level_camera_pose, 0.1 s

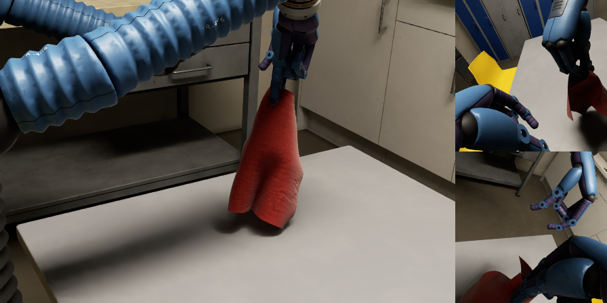R 91 329 961, -15 98 -16, 32 20 93, 0, tips 16 30 144, 15 43 143, 6 37 74, -10 35 57. L 106 328 1127, -21 93 -31, -83 0 55, 28, tips 16 -10 144, 15 -71 142, 6 -35 80, -9 -32 71. Camera 560, 1 41 91, 100 -3 0
R523582490485598484532520593000t500500500i500500500m500500500r500500500 L527582532479593469417500555028t500500500i500500500m500500500r500500500

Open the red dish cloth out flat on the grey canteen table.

R519578485482598495550514586000t501532495i506471481m500500497 L528580521471588463422500562025t499499500m500501501
